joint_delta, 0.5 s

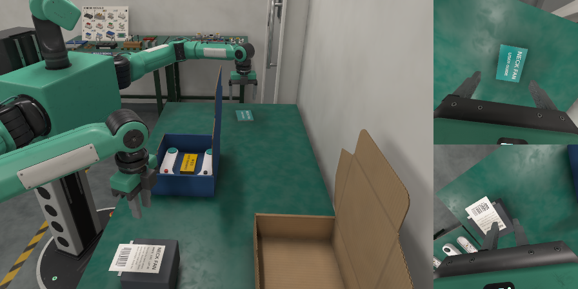R joints 107 58 -94 111 -78 97 -126, 529 -299 173, 0 0 -100, 3 100 0, 28. L joints 84 81 -77 98 90 -97 -50, 512 558 100, 0 0 -100, 91 41 0, 97. Torso joints 509. Base. Camera 898 -743 687, -31 79 -53, 93 36 -1

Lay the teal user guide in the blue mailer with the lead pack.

L469497488480487543490500 B500500500
